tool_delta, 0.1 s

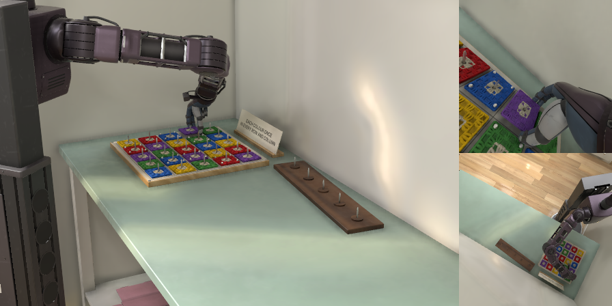R -114 682 2108, -1 100 0, -42 0 91, 54, tips 13 5 104, 20 72 105, 5 73 105, -9 35 50, -18 34 45. Base. Camera 717, 0 34 94, 100 1 0

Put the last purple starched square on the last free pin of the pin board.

R500500499500500500485t500505500i500496500m500497500r500500500l500500500
